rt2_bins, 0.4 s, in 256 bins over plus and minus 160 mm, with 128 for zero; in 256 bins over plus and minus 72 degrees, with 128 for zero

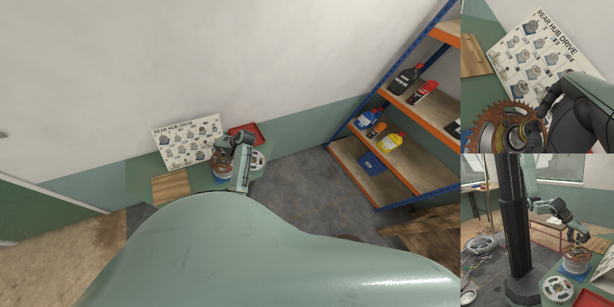R 587 -99 202, 0 0 -100, 81 59 -1, 14, tips 23 33 129, 25 78 131, 8 54 77, -13 51 68. Base. Head -14 58. Camera 97 -17 993, 52 -13 -84, -24 -97 0

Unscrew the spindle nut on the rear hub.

0 127 127 128 128 128 73 226 128 128 128 127 129 128 128 128 135 128 127 134 128 128 128 128 128
